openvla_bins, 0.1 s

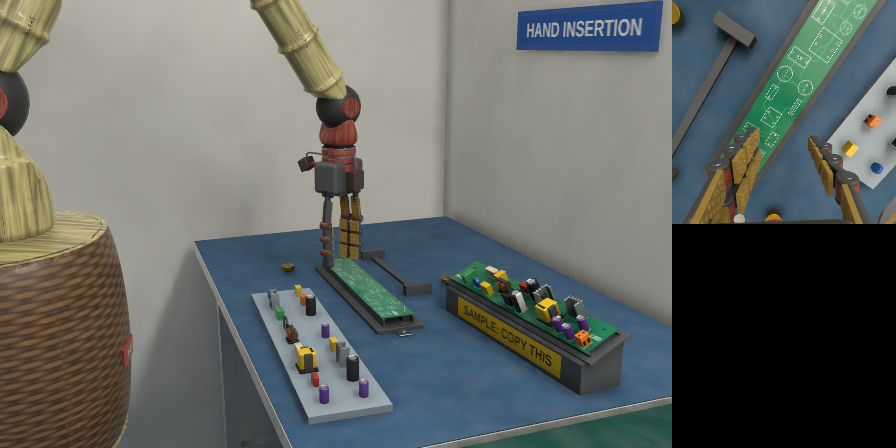R 6 55 1347, 1 97 24, -59 20 -78, 57. Base. Camera 466, -2 -97 -25

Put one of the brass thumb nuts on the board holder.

121 127 135 129 91 118 85 128 128 128
